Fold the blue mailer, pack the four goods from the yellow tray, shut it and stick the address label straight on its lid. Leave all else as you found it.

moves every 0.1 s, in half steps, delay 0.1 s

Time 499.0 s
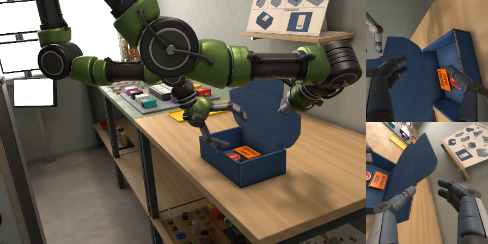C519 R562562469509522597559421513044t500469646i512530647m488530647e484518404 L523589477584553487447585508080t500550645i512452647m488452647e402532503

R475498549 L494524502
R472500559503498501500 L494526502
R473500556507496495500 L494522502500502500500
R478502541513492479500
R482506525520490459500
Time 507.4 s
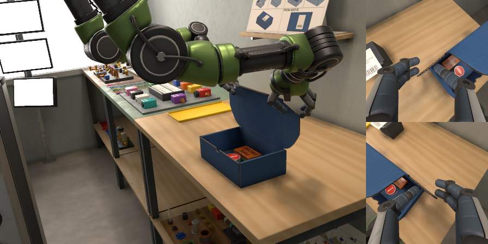C519 R562574465527579555590498457027t500478645i512523646m488522647e478520407 L532573535558579481467502406025t500521646i512478647m488478647e430527519

R494498496t500505500i500496500m500495500 L493498499t500494500i500505500m500505500
R491498495t500505500i500496500m500495500 L490498497t500494500i500505500m500505500
R488498492t500505500i500496500m500494500 L487498495t500500499i500505500m500501500
R484498492t500505500i500496500m500500499 L484498493i500505500
R481498490t500500501i500496500m500501499 L482498492i500505500m500499500
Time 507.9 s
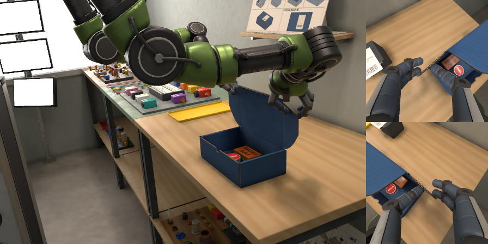C519 R560574465527579555590498457017t500484645i512518646m488517647e477521407 L531573535558579481467502406016t500516646i512485647m488481647e430527518

R479498491t500499500i500496500 L480498493i500505500
R478498489i500496501 L477500490i500505500
R477498490i500496500 L475500491t500501501i500505500
R477500490i500495500 L475500491i500505500
R477500492i500494500 L477498490i500503500m500502500
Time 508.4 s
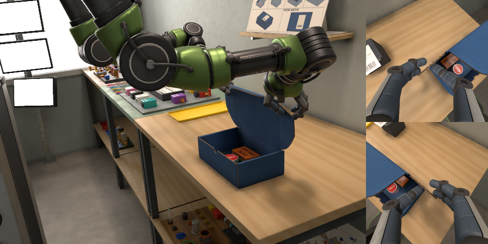C519 R556574463528579555590498457015t500483646i512512647m488519647e472523406 L527573533558579481467502406015t500518646i512492647m488480647e425528516

R482500492i500495500 L483498490t500492497i500505497m500508497
R485498495i500495500 L488498492t500484493i500510494m500514495
R487500499501506502500t500504499i500497499m500498500 L490498491498496501500t500479490i500514492m500518493
R484500502501514502500t500511496i500493497m500492498 L491498489498486501500t500486493i500509495m500515494
R477500507501530502500t500516493i500490495m500487496 L489500479498470501500t500487494i500509496m500516494
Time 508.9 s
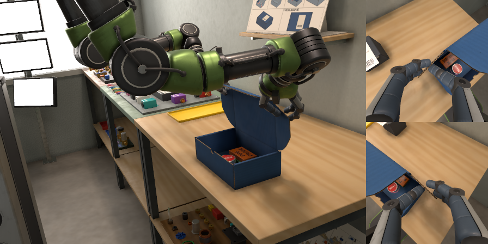C519 R554574462528579554590498456011t500485645i512506646m488519647e470525405 L525574532558579481468501405001t500511643i512499643m488485646e423529515

R470498512500546500500i500491495m500487495 L488500470500454500500m500515494
R464498517499558503500t500511495i500492496m500486495 L489500461501442502500t500486494i500511495m500515494
R462498524499562503500t500510495i500490494m500485494 L491500456499438503500i500512494m500515494
R465498530501558502500t500511495i500486493m500484494 L496500454499442503500i500515492
R471498534501552502500t500510495i500485492m500487495 L503502455497448503500
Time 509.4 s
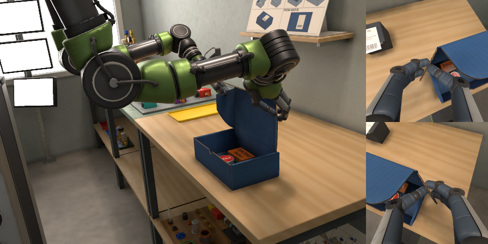C519 R549574464542580542572499430000t500494642i512505645m488514645e457529403 L523574527560580501499501400000t500508642i512496645m488489644e413532508

R476498536501544502500t500511495i500481491m500489496 L509502458497456503500t500489495i500518490m500510496
R478500537500538504500i500480490m500492497 L511502459497462503500m500507497
R481500534500528504500i500478489m500494498 L512502465499472503500t500489495i500521489m500505498
R486500529499520503500i500477488m500496498 L511504469499480503500
R489502522499512503500i500479490m500497499 L507504480498488501500i500521489m500503499
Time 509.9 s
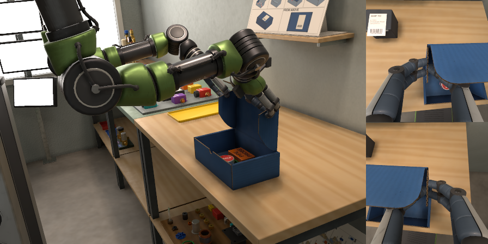C519 R545574470551581529550500413000t500493642i512509646m488508643e448531403 L524573520556581516527501404000t500509642i512493645m488494643e406532504

Li500520490m500501500
hold
Li500522489
Lt500489495i500524488
hold
Ri500476489m500498500 L501504493501504502500
R492504507500494500500 L499506492501508502500
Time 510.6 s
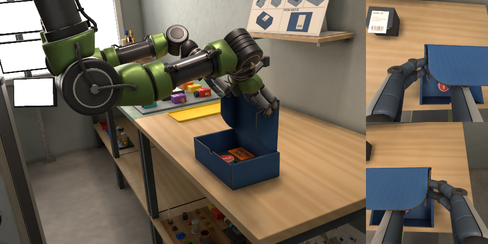C519 R545574471552582526545500411000t500493642i512511647m488508644e447531403 L525573519555581518532500405000t500509643i512492645m488494643e405532503

R488504507 L494508492500512500500
R476510504504488490500 L484512487505516491500i500523488m500500501
R464514497508484477500 L471518482511520478500
R453522491513480464500t500510495i500475488m500499499 L459526478516522465500
R445528486516482455500 L451532475519520458500t500491496i500525488m500507496
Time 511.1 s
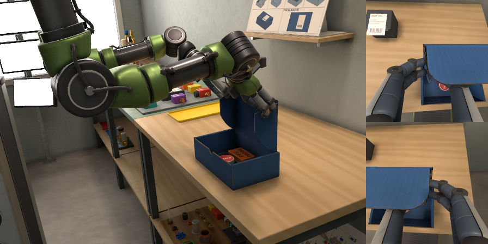C519 R543574471555579529548499412000t500493642i512512647m488508644e443532401 L524574518560578517527501404000t500509643i512491645m488493644e402532502

R442536485520484449500 L448538474523516452500
R444540484521488446500 L448544474524512449500
R446546483520490444500i500472486 L449550476526510446500
R449550482520490444500 L450554479526510446500i500527486m500503498
R456552481517490446500t500509496i500471486m500499500 L455556486527510450500
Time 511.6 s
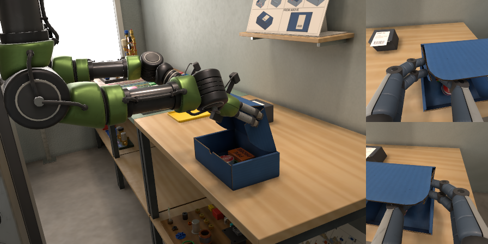C519 R534579467574552542553493416000t500494642i512515647m488508644e426532393 L514579514583552520520507402000t500509643i512489646m488496642e384530497

R464550480514490449500 L462554492525510455500
R473542483509490458500 L471546497524510464500
R482534483503490466500i500468483m500500501 L477538501519510473500i500529484m500502499
R490522487501492476500i500466481 L484526502517508482500i500530483
R494514492500492485500 L491516504511506489500
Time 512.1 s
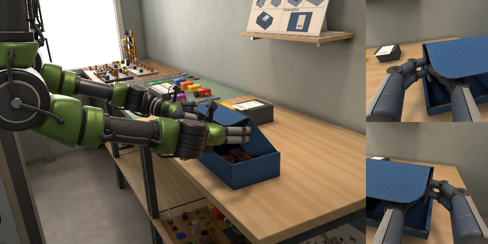C519 R527587463584522550554483417000t500494643i512512647m488509645e420531391 L506587513595521521518517403000t500510643i512492645m488496642e380529495

Ri500468482m500499499
R498502501498496494500
Rt500508496i500471483m500492495 L499504498
Rt500509496i500470482
L501502497503502501500
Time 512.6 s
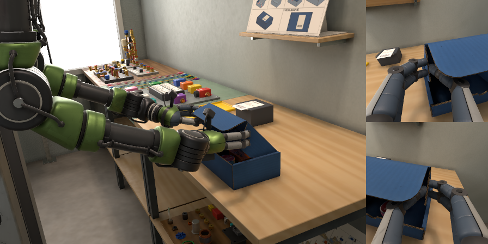C519 R527589462584518552554480418000t500493643i512510646m488508644e421531392 L506589514596517520517519403000t500510644i512493645m488496642e380529494

Ri500470482m500496498 L501502497
hold
Lm500501500
Rt500507497i500479489m500497499
Rt500502499i500492497m500499500
Rt500499500i500501500m500501500
Rt500498500i500502500m500502500
Rt500497500i500502500m500503500
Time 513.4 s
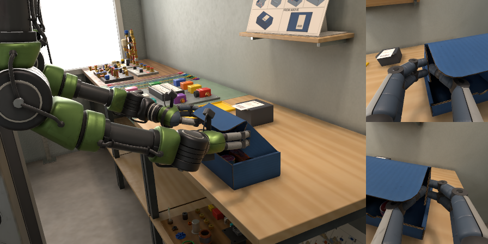C519 R527589462584518552554480419001t500492643i512512647m488507643e421531391 L505589514596517520517520403000t500510644i512493645m488496642e380529494

Rt500496500i500503499m500504500
Rt500486501i500513499m500516501
Rt500477502i500522499m500523503
Rt500472502i500528499m500528503 Lt500489496i500526485m500504498
Rt500473501i500525500m500528502
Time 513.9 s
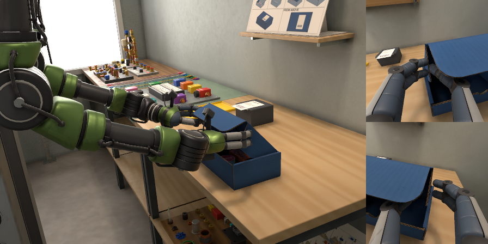C519 R527589462584517552555479419027t500479644i512524646m488521645e421531392 L506589514596518520516520403000t500511644i512494645m488496642e380529494

Rt500481500i500516500m500518500
hold
Rm500504500
hold
Rm500501500
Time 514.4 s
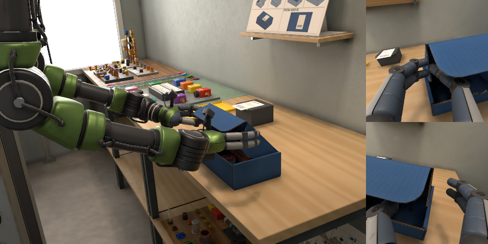C519 R527589462584517552555479419080t500451645i512548646m488548647e421531392 L506589514596518520516520403000t500512644i512495645m488498642e381529494

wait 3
R497500499
R489506494
R476512488
R459518478
R449520465
R462512438 Li500525484m500501499
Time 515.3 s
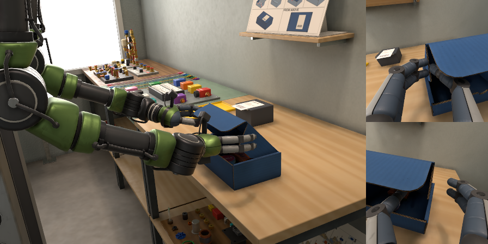C519 R523591461583518552555479419080t500451645i512548646m488548647e419531391 L506589514596518520516520403000t500512644i512495645m488498642e380529494

R484502418499498498500
R513490417493494488500
R534484430480486473500
R549480461468474455500
R554480489455466438500
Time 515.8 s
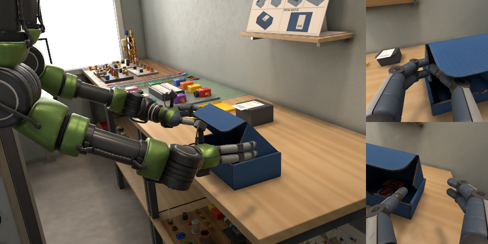C519 R522590447582514555556471423080t500451645i512548646m488548647e414530394 L506589514596518520516520403000t500512644i512495645m488498641e381529495

R555482508450458430500 Lt500487495i500526484m500502500
R554482517447454424500
R556480520447450424500
R556480520447448424500
R557486522446446427500
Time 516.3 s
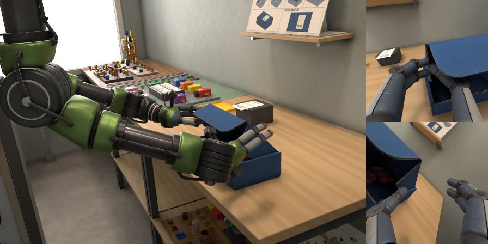C519 R532586449566500575549424457080t500451645i512548646m488548647e427532396 L506589514596518520516520403000t500512644i512495645m488498642e381529494

R555494523447444429500
R554506526448440431500
R553514528449438432500
R553520528449436432500
R551522531449434434500
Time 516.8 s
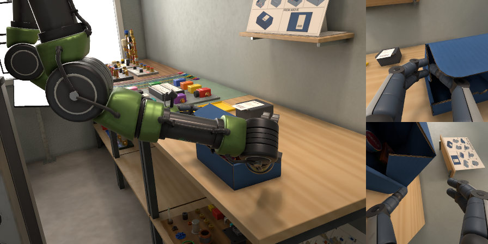C519 R544587455529507595509400505080t500451645i512548646m488548647e450531398 L506589514596518520516520403000t500512644i512495645m488498642e380529494

R551522531448432437500
R549522534448432441500
R540524544455442449500
R529528560464454461500
R511534575477470475500
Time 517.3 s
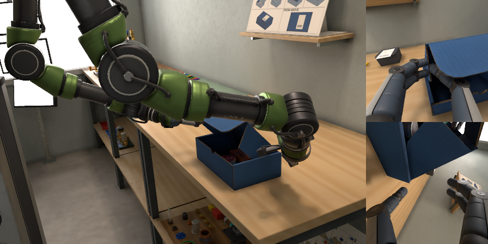C519 R551592461498531595467410529080t500451645i512548646m488548647e466526401 L506589514596518520516520403000t500512644i512495645m488498642e380529494

R499538587488484486500
R490538586494492492500
R485534580500496494500
R483526559501498493500
R484518539501498491500
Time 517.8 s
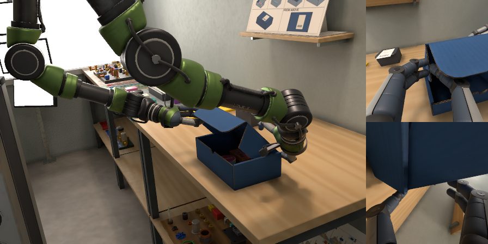C519 R551599477491539592455416531080t500451645i512548646m488548647e475522409 L506589514596518520516520403000t500512644i512495645m488498642e380529494

R487512521501498491500
R487506512501498493500
R491504504502498495500
hold
hold
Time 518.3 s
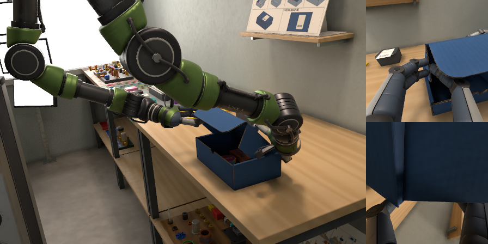C519 R549601481491538592451418529081t500450645i512548646m488548647e475521411 L506589514596518520516520403000t500512644i512495645m488498642e380529494

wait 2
Lt500493498i500514493m500501500
R497500497 Lt500499500i500501500m500501500
R498500494t500501500 Lt500502500i500499500m500498500
R497500493t500501501 Lt500503500i500498500m500497500
Lt500504499i500497499m500496500
R498498494501502497500 L497500499t500508500i500489500m500490502
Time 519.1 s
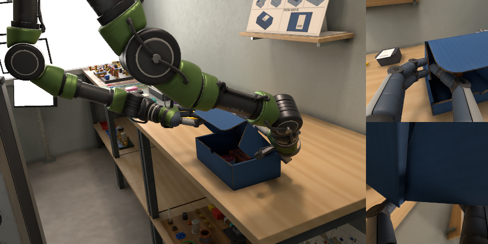C519 R549602480491538592450418529080t500451646i512548646m488548647e475522411 L506589514596518520516520403003t500514645i512492646m488496642e380529494

Ri500499501 L487506495t500509500i500483500m500485503
Rt500500499 L472512490t500508501i500486501m500485503
R499498498500500500500 L451516486i500492501m500488503
L432512480
L418490473503504501500
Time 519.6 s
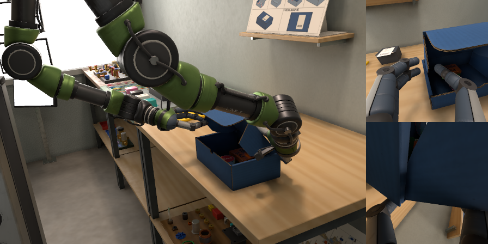C519 R549602480492538592450419530080t500451645i512549647m488548647e474522410 L501591512596518520516520403029t500524645i512476646m488479646e379529494

L415464466510510504500m500498500
R497498499 L435448457526526515500
Ri500499499 L461442453543542526500m500499500
L486444450556556536500
Ri500499499 L500446448557566539500
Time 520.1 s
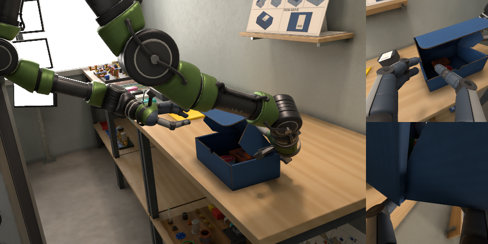C519 R549601480492538592450418529079t500451645i512548646m488548647e474522410 L489583503597526505495538408031t500525645i512476646m488476646e365523487

L507440439542574539500
L510430429525580540500
L514424419517580541500
L524424410521576541500
L549442409543562541500
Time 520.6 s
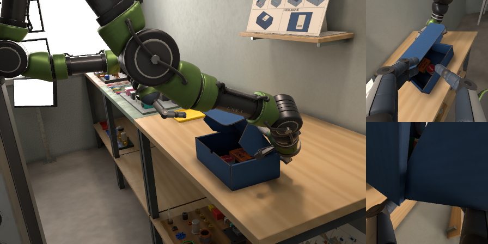C519 R549601480492538592450418529079t500451645i512547646m488548647e474522410 L491572490582549471447548430031t500525645i512476646m488476646e370526492

Ri500500501 L578462412566544535500
L602480417585520528500
L611492422594502518500
L608500430592488508500
L595504442581482502500
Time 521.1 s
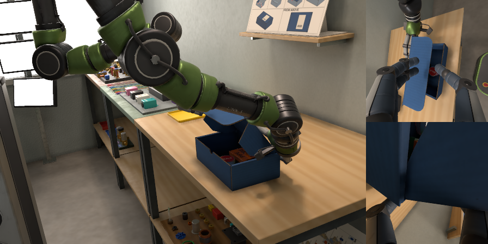C519 R549602480492538592450418530080t500451645i512548647m488548647e474522410 L506568475562577485423556469031t500525645i512476646m488476646e398532503

L570510460556486499500
L544512482532490498500
L522512495
hold
L501502502502500499500
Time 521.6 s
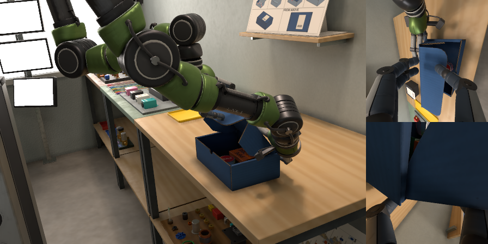C519 R549602480492538592450418529080t500451645i512548647m488548647e474522410 L518570469563577515426564482031t500525645i512476646m488476646e417531497

hold
Ri500500499 L498500501t500501500
hold
hold
Ri500501500
